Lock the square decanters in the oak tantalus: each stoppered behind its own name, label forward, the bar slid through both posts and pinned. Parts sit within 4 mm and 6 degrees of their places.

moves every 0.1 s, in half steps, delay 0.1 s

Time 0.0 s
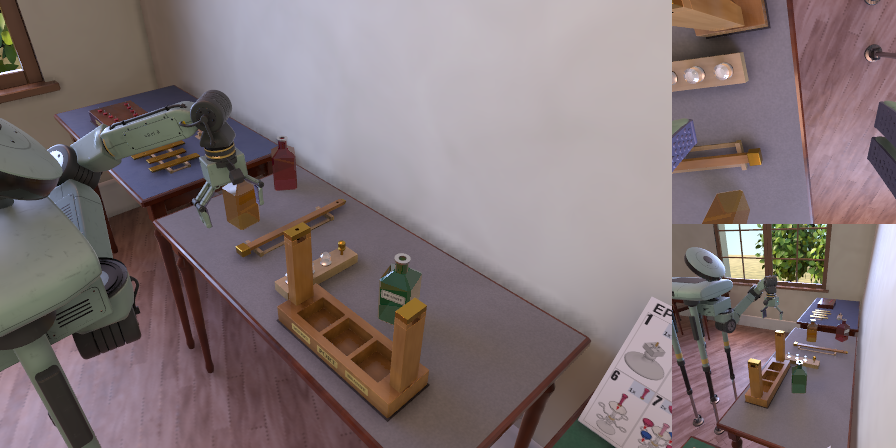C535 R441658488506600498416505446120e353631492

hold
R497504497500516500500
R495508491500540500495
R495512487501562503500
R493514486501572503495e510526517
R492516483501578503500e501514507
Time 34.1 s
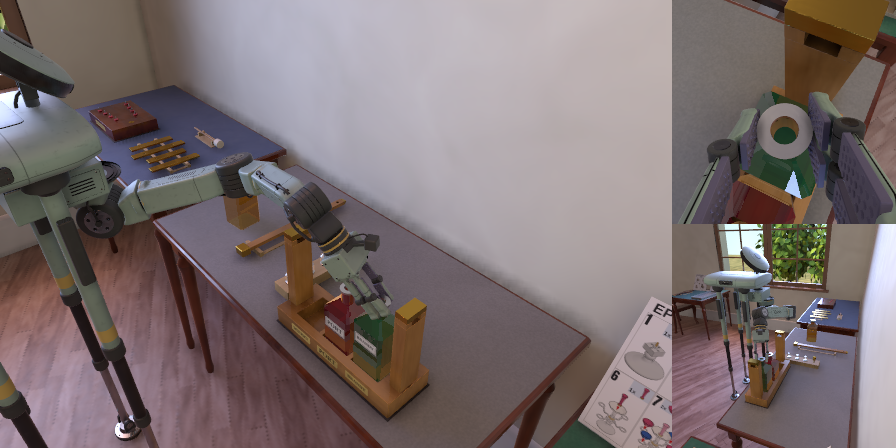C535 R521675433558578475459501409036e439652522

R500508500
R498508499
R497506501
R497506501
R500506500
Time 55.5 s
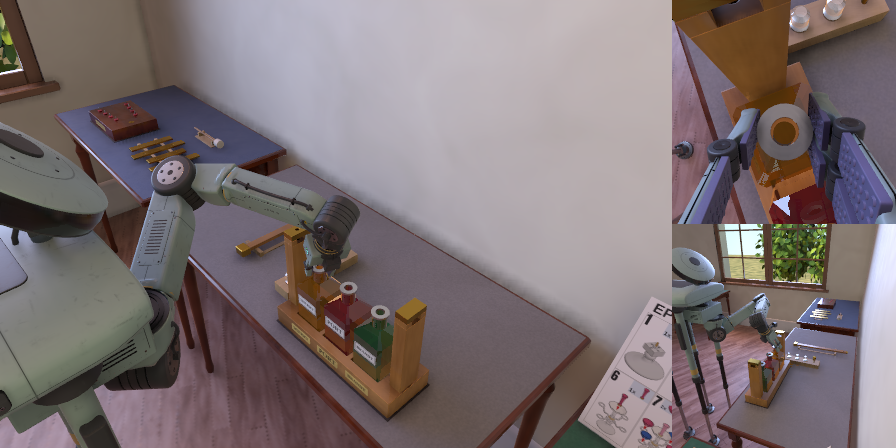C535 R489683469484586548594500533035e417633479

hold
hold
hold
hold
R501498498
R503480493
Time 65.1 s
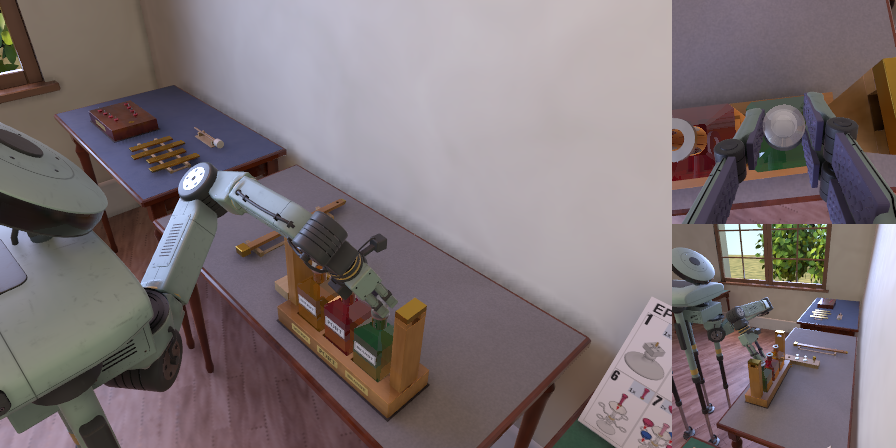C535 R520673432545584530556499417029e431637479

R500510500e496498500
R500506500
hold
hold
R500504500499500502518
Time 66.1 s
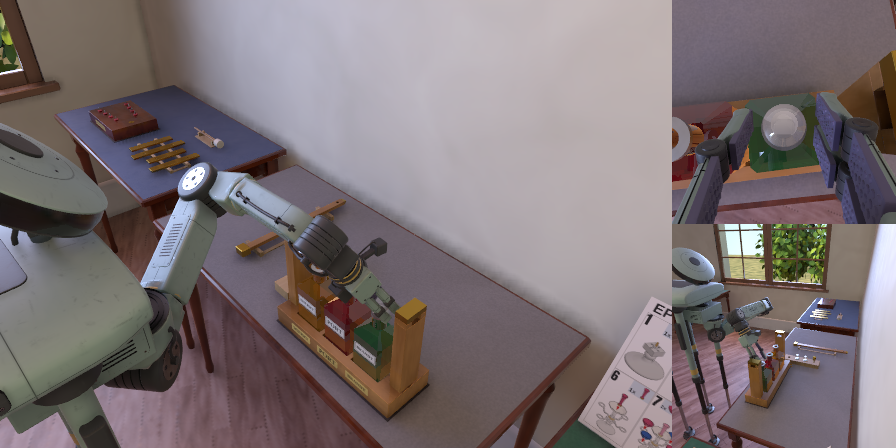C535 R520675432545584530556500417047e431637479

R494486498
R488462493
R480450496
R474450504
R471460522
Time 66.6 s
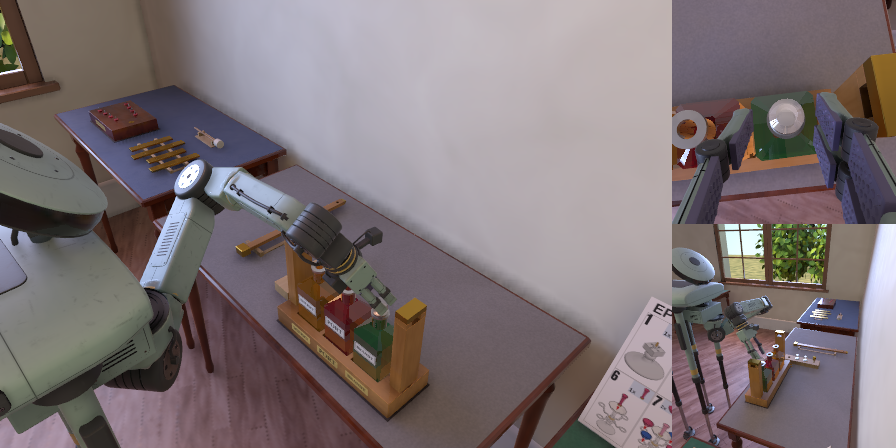C535 R516667431545584530556499417047e430635478

R466472542e451510513
R463486565e434526522
R463496586e426542525
R468506599500500500500e425550522
R471510607e427554518
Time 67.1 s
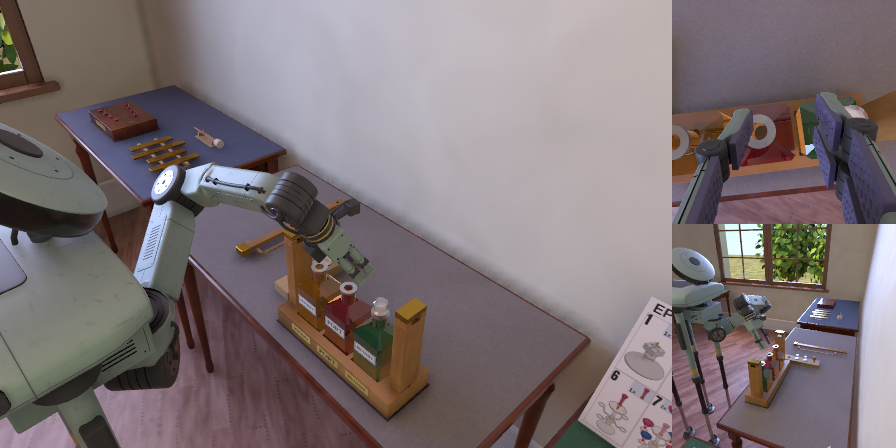C535 R507662448545584529556499417047e415640482

R474512604500500500500e436550512
R474512606e440548507
R475512603e448544504
R475512603e456540501
R474512604e457538499
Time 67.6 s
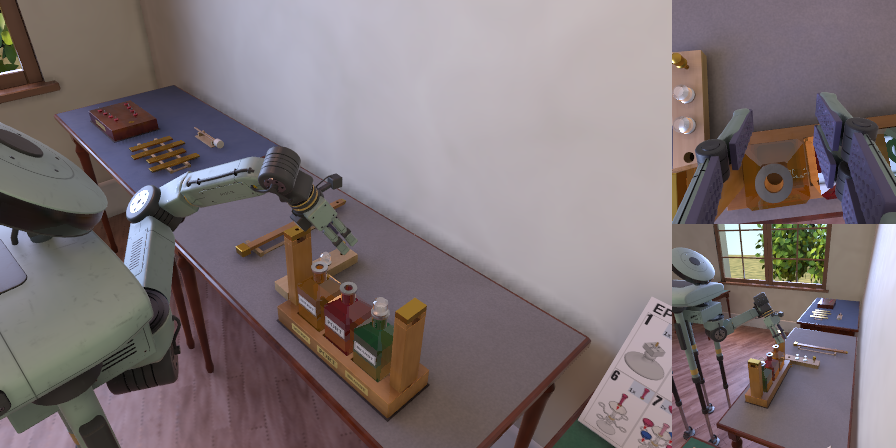C535 R500665477545584529556498417047e397654485

R472516605e462534497
R469522602e467536496
R467530597e463538495
R464540587
R463550569
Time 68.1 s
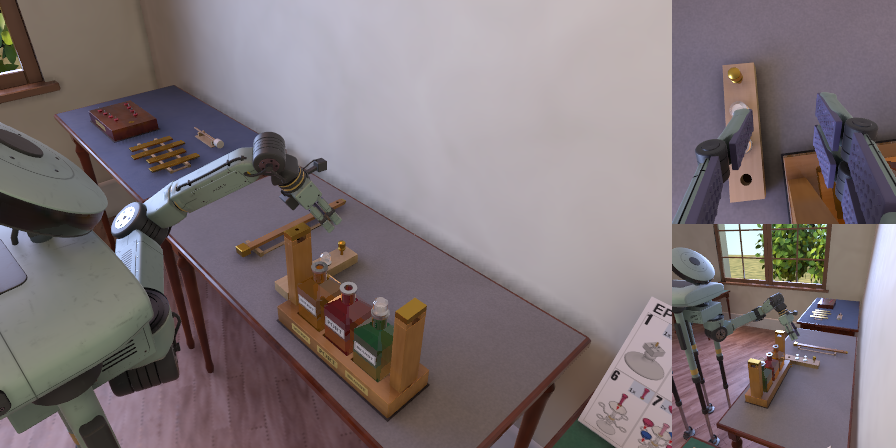C535 R491671505545585529556498417047e387665484

R459564550
R456576527503500499500
R457586510504500500503e448562475
R460594496e446560470
R469590491
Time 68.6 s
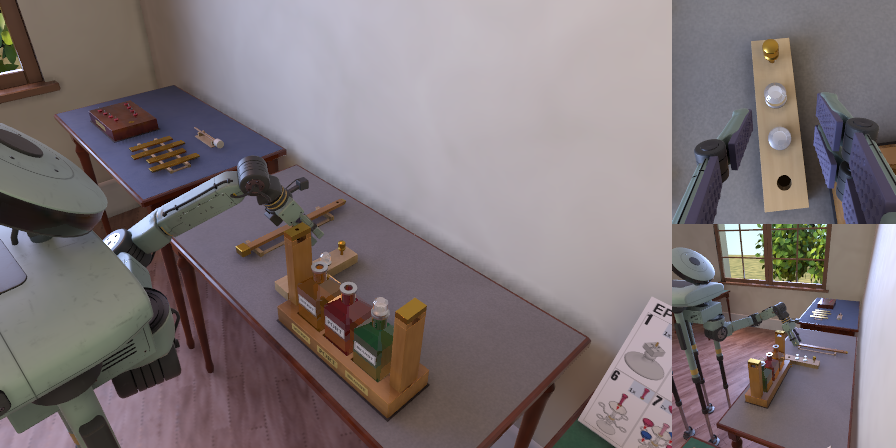C535 R480692514545584531556500417050e375680480

R483576493
R493552497
R498524499
hold
hold
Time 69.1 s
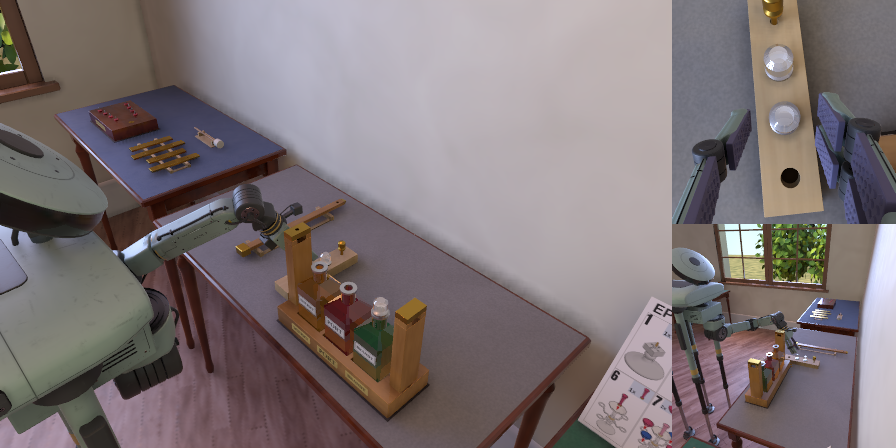C535 R476706513545584531556500417050e368692475

hold
R504514502
R507528503500500500497
R508536506
R507536505500498500493
R507532505
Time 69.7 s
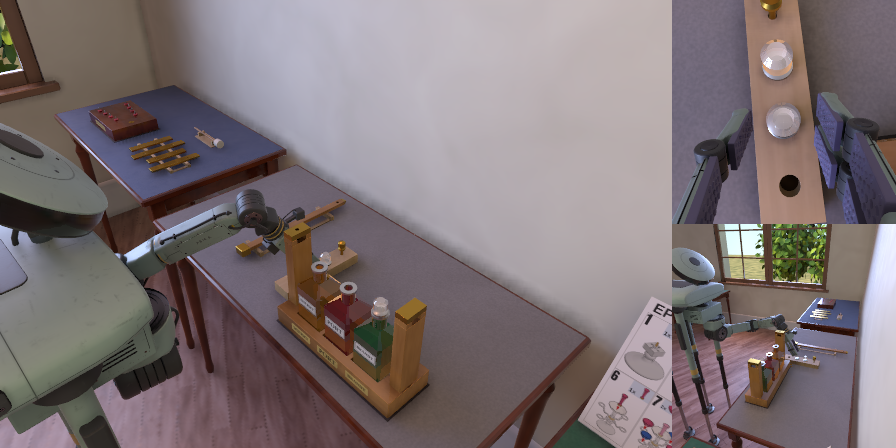C535 R478711513545584530556500417047e369695475

R507528503
R504518502
hold
hold
R500500500500500500474
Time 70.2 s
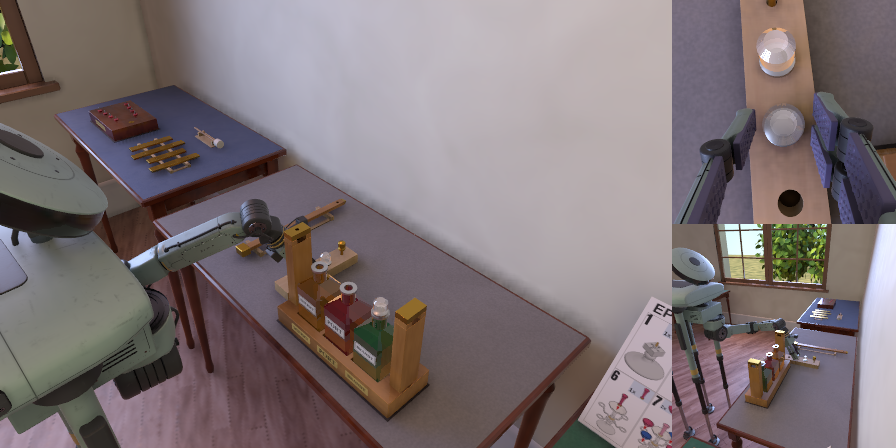C535 R479717514545584531557500418043e370698474

hold
hold
hold
hold
hold
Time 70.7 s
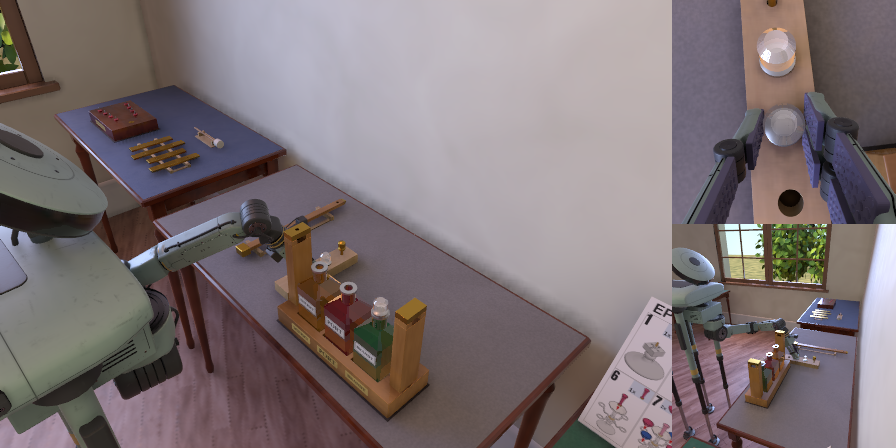C535 R479717514545584531557500418029e370698474

hold
hold
R500496500
R500480500
R500462500
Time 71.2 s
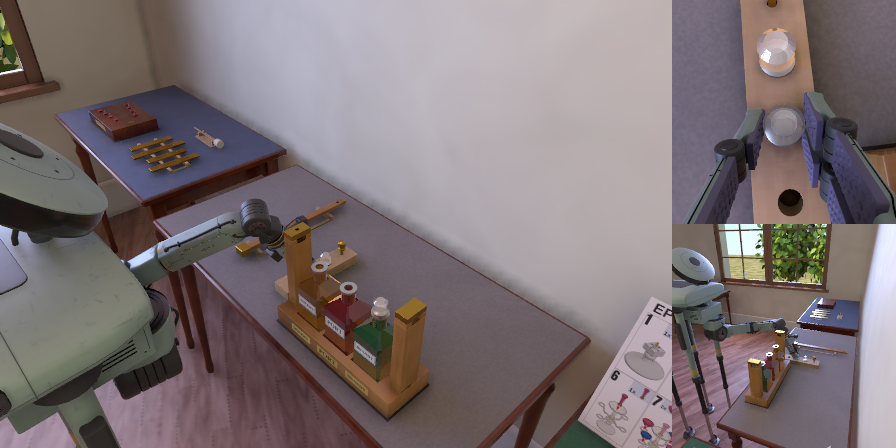C535 R479716514545584531557500418028e370698474

R500458500
R502460501
R504448502e508466512
R506434501e509454515
R511416500e520442520
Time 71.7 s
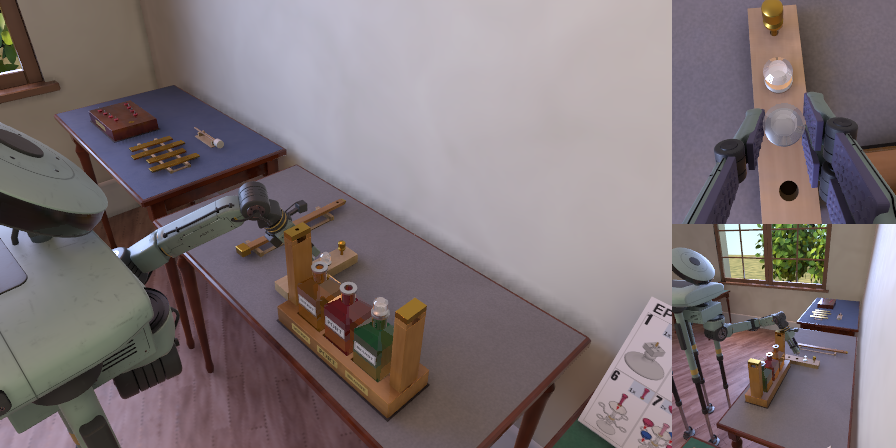C535 R479703514545584531557500417028e371691477

R514404497e524438521
R522398490e532432521
R525400483e535432520
R529410469e537432514
R531426454e535446511
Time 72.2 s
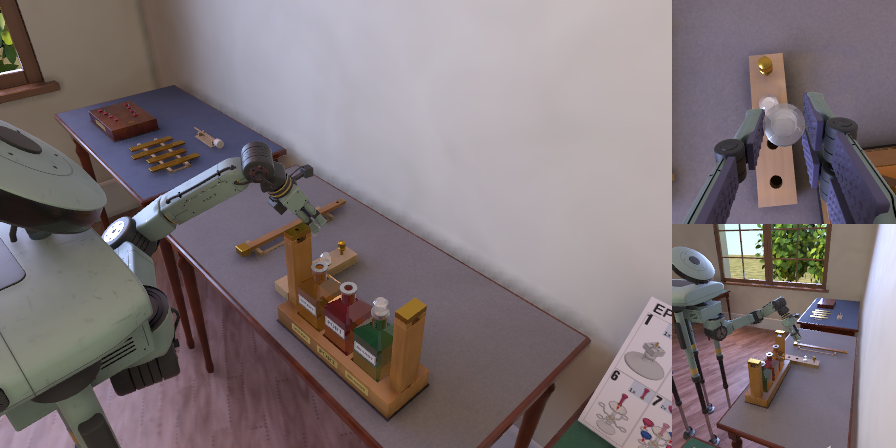C535 R484677511545584531557500418028e379673482

R532436437e532448507
R532448420e533450505
R531470409500502500500e531464505
R530484402500502500500e529468504
R527494398e533472504
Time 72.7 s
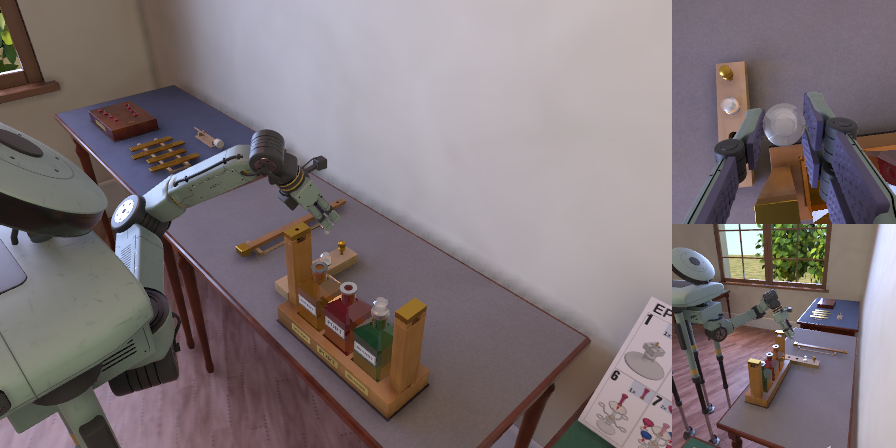C535 R493664491545584531556500417028e388659484

R526500400e538472503
R525506402e541466500
R526506400
R525506402
R523506412
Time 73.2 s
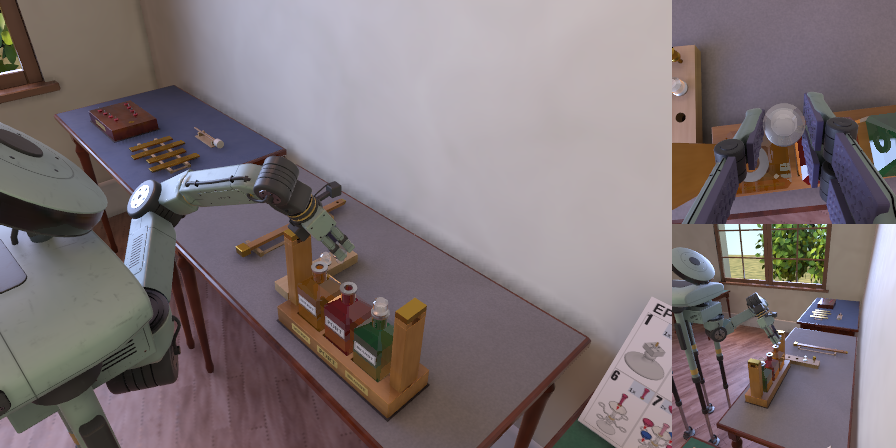C535 R500664463545584531556501417028e399650485

R517510435
R511514459e523486497
R506512481e507494499
R502504494
hold
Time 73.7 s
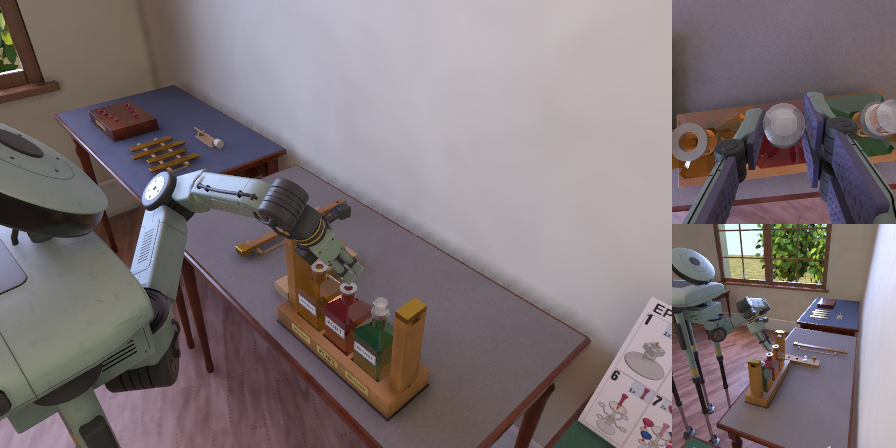C535 R504667450545584531556500417028e409645484

hold
R499502502
R501506503497500501500
R501510503
R502510501
R500510500
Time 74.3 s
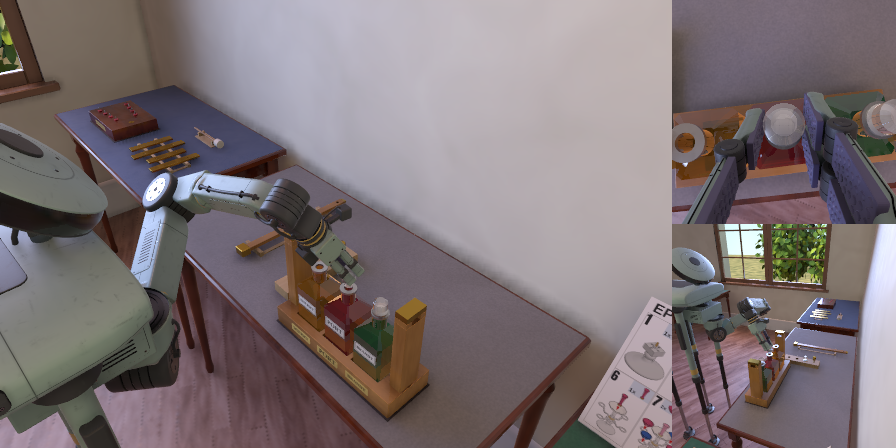C535 R504668451545584530556500417028e409646484

R500510500
R500510500
R500510500
R500510500
R500510500
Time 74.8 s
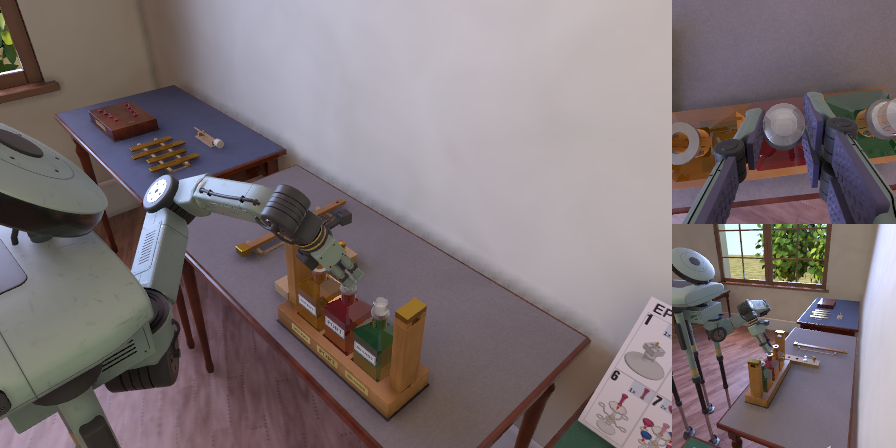C535 R504671451545584530556500417028e408647485

R500508500
R500508500
R500510500
R500512500
R500508500
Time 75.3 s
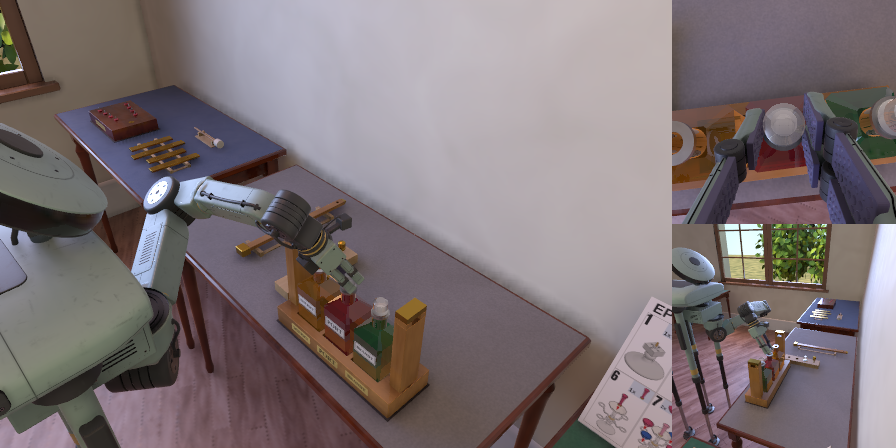C535 R504674451545584530556500417028e408649485

hold
R500500500
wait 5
R500500500500500500518
hold
hold
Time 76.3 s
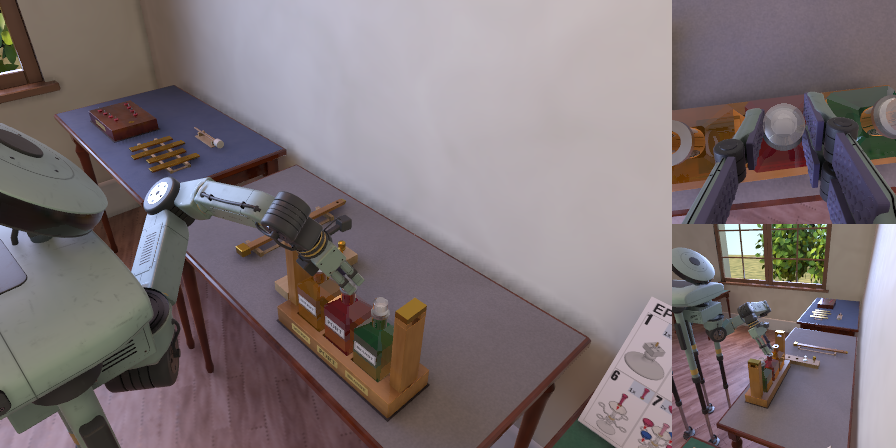C535 R504674451545584530556500417031e408649485

hold
hold
hold
R496490498
R490468493
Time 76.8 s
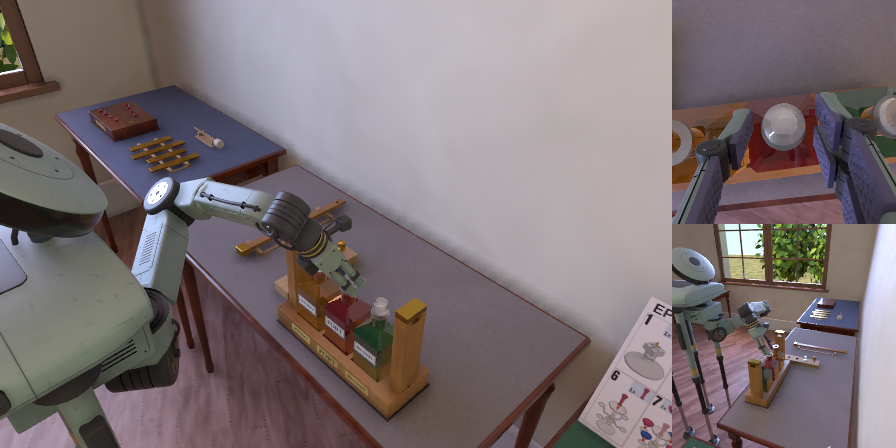C535 R504674451545584530556500417047e408649485

R485452495
R482448505
R482454523
R482466547
R482476571e458518501
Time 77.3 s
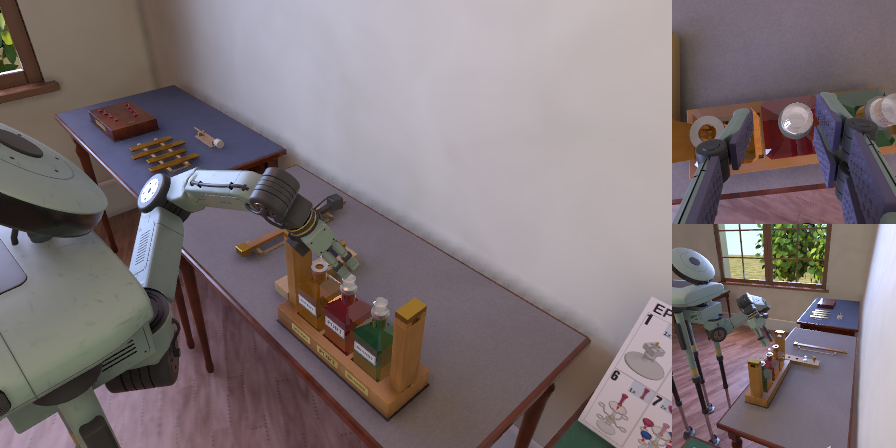C535 R500662453545584530556500417047e406646484

R483490589e454528502
R484502602e455540504
R486512607e459544504
R486518607e462540501
R487522601
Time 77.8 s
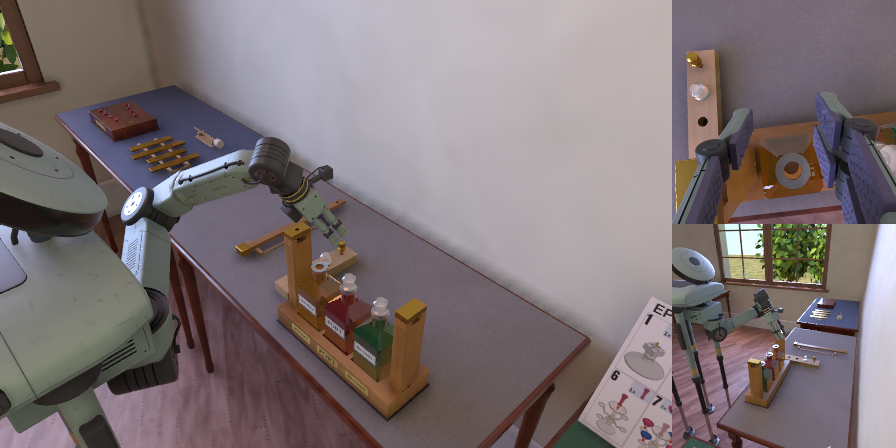C535 R495662479545585529556499417047e394655485

R484528602503500499503
R480534600503500499503
R479542598e471540496
R480554585
R481570574
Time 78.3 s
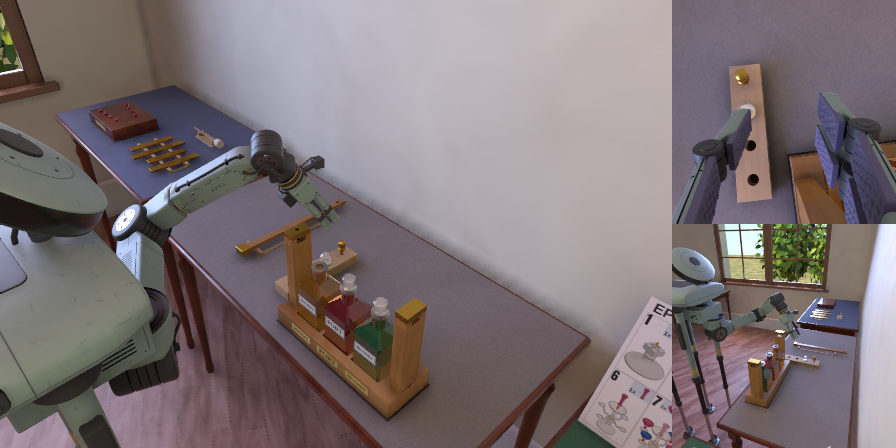C535 R490671507545584530556499417050e387666485

R485584559503498499500
R491594546e478560490
R495598531e477558488
R499594522
R504580515
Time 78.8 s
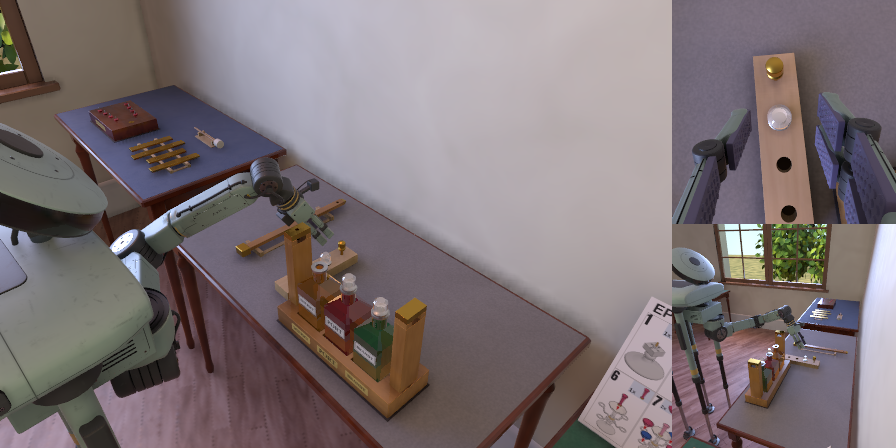C535 R487696521545584530556500417050e381682482

R506558507
R504528502
hold
R500500500
hold
R502506501
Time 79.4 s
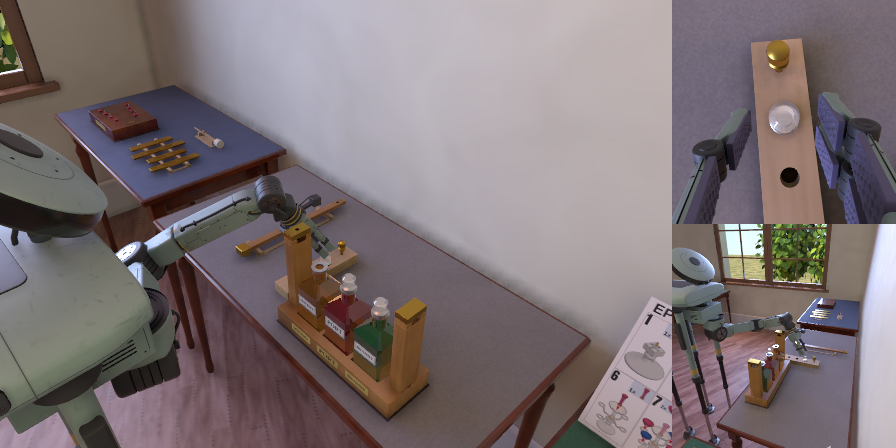C535 R488706522545584531556500417050e380690481

R506518502
R507530503500500500497
R508536506
R508536506500500500494
R507534503
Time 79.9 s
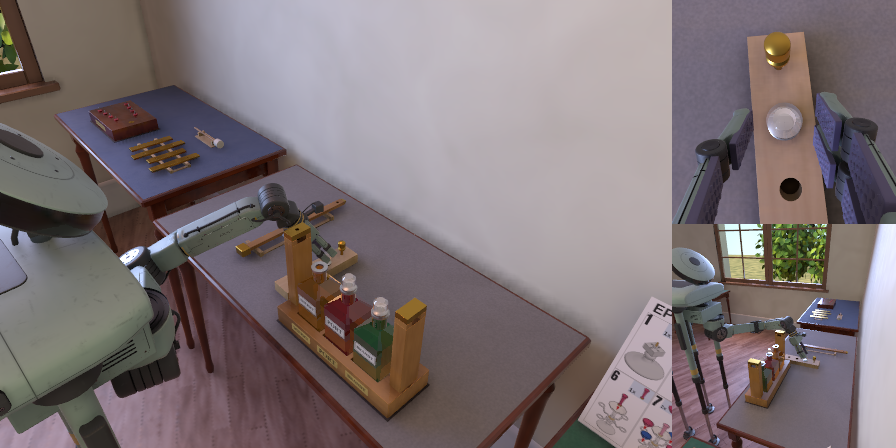C535 R489713523545584531556500417046e381693480

R507526505
R503514503
R500504500
hold
R500500500500500500475
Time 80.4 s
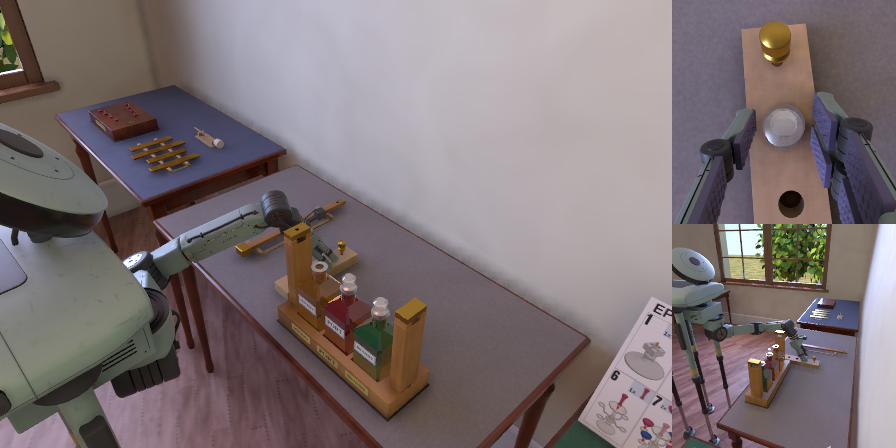C535 R490717524545584531556500417042e381696480

hold
hold
hold
hold
hold
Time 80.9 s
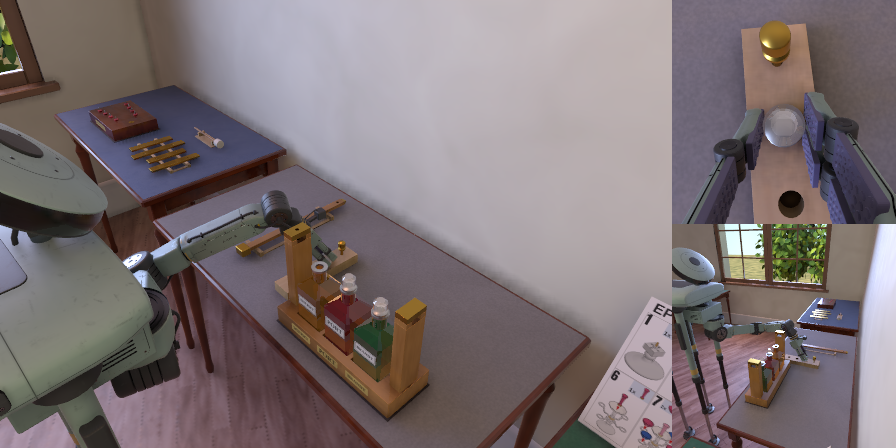C535 R490717524545584531556500417029e381697480

hold
hold
R500492500
R500474500
R500462500
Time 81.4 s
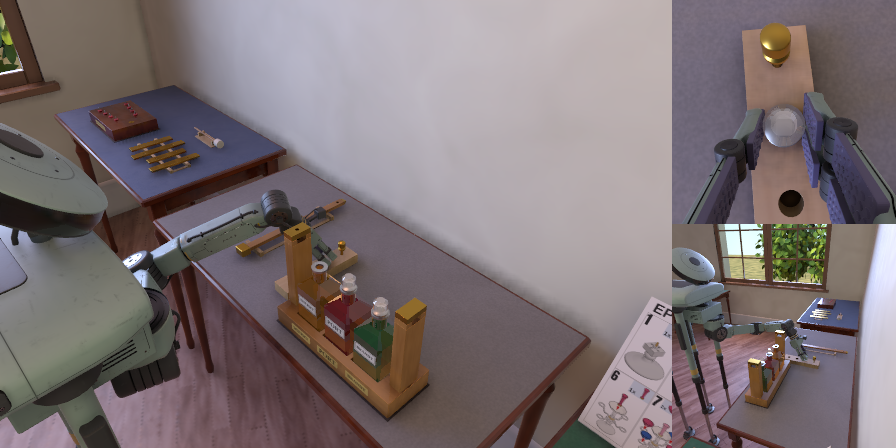C535 R490716524545584531556500417028e381696480

R499460497e501470507
R499456497
R498448495
R496436489
R496416483
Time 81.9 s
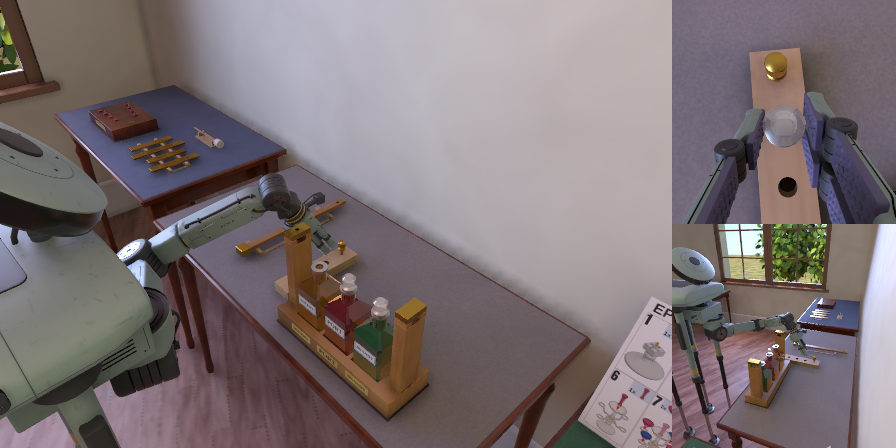C535 R490703523545584531556500417028e382689482

R497404477
R500406470e509438508
R502412460e510438507
R506420446
R509432434
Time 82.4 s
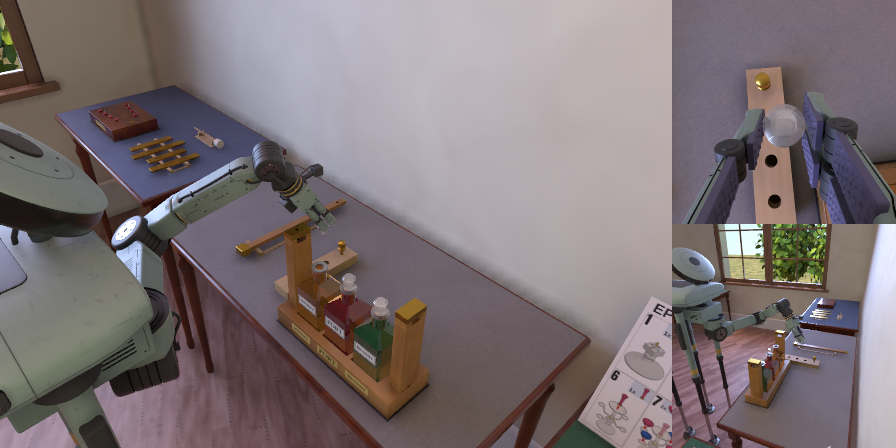C535 R490678514545584531556500417028e384674484

R513440420
R516450413e519454502
R517460409e522454501
R513468410
R504480417
